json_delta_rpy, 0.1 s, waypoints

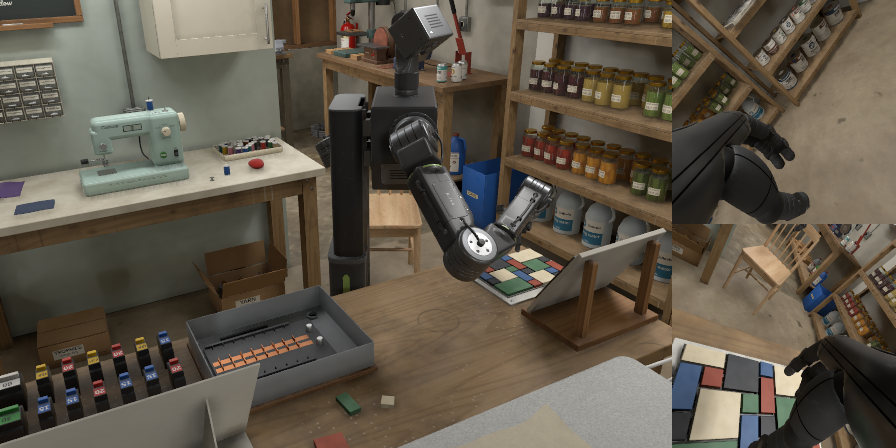R 348 -99 122, 0 0 -100, -4 100 0, 48, tips 12 -2 105, 13 80 105, 5 36 62, -8 34 56, -18 33 50. L 100 491 126, -1 0 -100, -97 -23 1, 32, tips 13 -17 104, 20 -61 105, 5 -62 105, -9 -34 55, -18 -33 50. Base. Camera 56 -1605 837, -12 91 -41, 99 11 -3

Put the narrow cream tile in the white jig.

{"done": true}
